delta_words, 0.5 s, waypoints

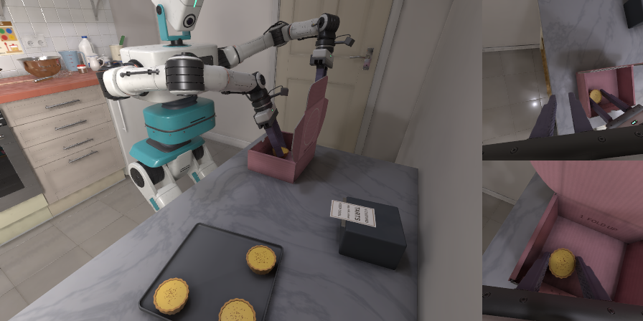R 146 411 794, 40 91 -13, -30 0 -95, 56. L 291 256 907, -7 96 -27, -52 -26 -82, 27. Base. Camera 1242, 0 50 87, 100 1 0

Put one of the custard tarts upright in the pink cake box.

R right 0 tipaway 0 open 10 L right 0 B500500500
